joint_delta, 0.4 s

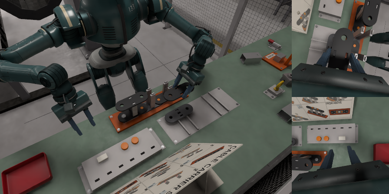R joints 82 74 -72 115 -98 80 29, 469 -326 189, 38 9 -92, 21 -98 -1, 43. L joints 60 32 -48 97 -99 98 -34, 477 97 143, -1 -40 -92, -100 0 2, 58. Torso joints 408. Base. Camera 861 -312 746, -55 33 -77, 52 85 -1

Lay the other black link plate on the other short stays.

R499500499500499499500500 L459530517602503505557488 T501 B500500500
